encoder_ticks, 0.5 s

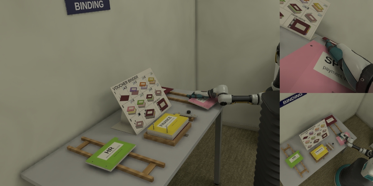R joints 0 21 96 -13 -25 49, 539 -373 -10, 57 1 -82, 77 -35 53, 0, tips 54 100 77, 22 50 71, 5 50 72, -12 47 71, -29 47 68. Torso joints 282. Base. Camera 518 1193 696, 22 -91 -36, -97 -20 -9
2051,2287,3144,1894,1760,2610,0,54,100,77,22,50,71,5,50,72,-12,47,71,-29,47,68,282,0,0,2048

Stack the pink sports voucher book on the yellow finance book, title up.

2052,2289,3147,1898,1757,2607,0,55,100,78,22,50,67,5,50,65,-12,47,65,-29,47,65,282,0,0,2048
